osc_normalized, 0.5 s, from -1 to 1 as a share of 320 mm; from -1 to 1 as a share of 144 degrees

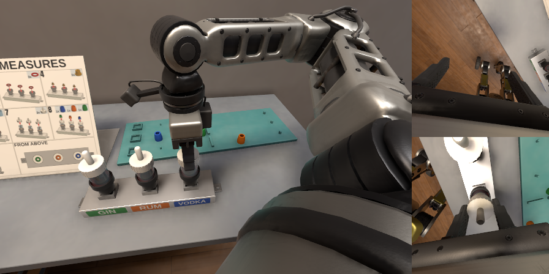R 300 -228 1013, 0 0 -100, 78 -63 1, 44. L 452 250 1179, 0 0 -100, 0 -100 0, 110. Base. Head -47 41. Camera 98 -62 1284, 51 -56 -65, -74 -68 0

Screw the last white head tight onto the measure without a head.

[0.000, 0.001, -0.001, 0.001, 0.002, -0.447, 0.28, 0.000, 0.000, 0.000, 0.000, 0.000, 0.000, -1.00, 0.000, 0.000, 0.000, 0.000, 0.000]
